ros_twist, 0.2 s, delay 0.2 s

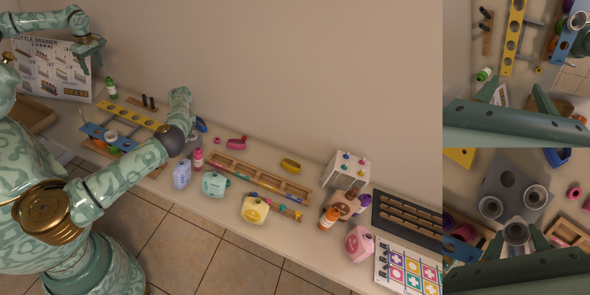R 589 -79 118, 1 1 -100, 87 -50 0, 53. L 500 379 283, 0 0 -100, -97 -26 0, 70. Base. Camera 80 -655 902, 55 39 -74, 65 -76 8

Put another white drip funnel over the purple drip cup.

right_twist: {linear: {x: -0.207, y: 0.173, z: 0.072}, angular: {x: 0.00, y: 0.00, z: 0.00}}
right_gripper: {position: 0.045}
left_twist: {linear: {x: 0.000, y: 0.000, z: 0.000}, angular: {x: 0.00, y: 0.00, z: 0.00}}
left_gripper: {position: 0.070}
cmd_vel: {linear: {x: 0.000, y: 0.000}, angular: {z: 0.00}}
